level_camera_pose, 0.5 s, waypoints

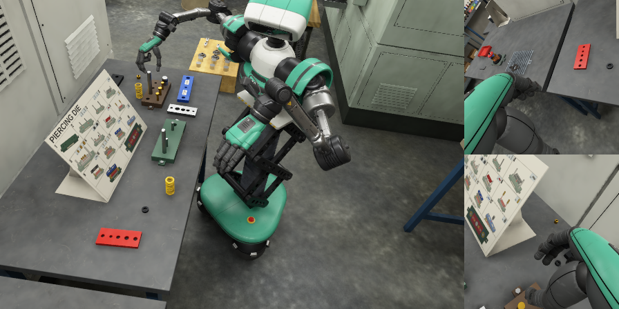R -267 793 1279, 13 94 -33, -90 -3 -44, 42, tips 15 19 125, 24 75 126, 7 75 126, -10 40 66, -21 39 60. L 76 660 655, 0 100 0, 79 0 62, 96, tips 15 12 123, 21 -106 124, 4 -106 125, -13 -107 122, -28 -104 102. Base. Camera 1849, 8 70 71, 99 -11 0
R433698570513594467410497456042t500500500i500500500m500500500r500500500l500500500 L519665414500600500579500562096t500500500i500500500m500500500r500500500l500500500 B500500500

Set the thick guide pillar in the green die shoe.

R428702586514591461409497460041t500501500m500499500
